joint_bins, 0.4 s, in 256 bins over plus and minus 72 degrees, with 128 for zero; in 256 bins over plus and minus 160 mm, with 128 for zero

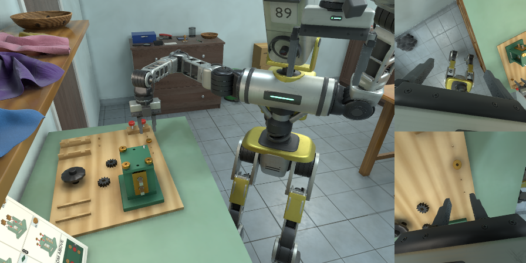R joints 90 123 -85 127 -87 93 -37, 191 -480 936, 0 0 -100, -66 75 0, 41. L joints 160 4 -140 57 -17 109 -148, 392 94 1305, 0 0 -100, 0 -100 0, 110. Torso joints 371. Base. Camera 969 80 1486, -78 -35 -51, -40 91 0

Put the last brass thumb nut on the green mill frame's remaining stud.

128 145 113 123 119 116 45 95 128 128 128 127 128 129 128 255 127 128 128 128
